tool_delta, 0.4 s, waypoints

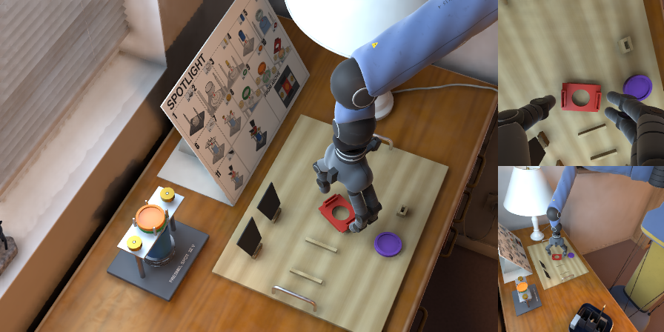R 177 1408 914, 0 100 0, 61 0 -79, 88, tips 0 -56 177, 15 54 178, -15 54 178. Base. Camera 2222, -1 81 58, 100 1 0

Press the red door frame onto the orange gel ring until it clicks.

R500501522500500500501t500500500i500500500m500500500 B500500500
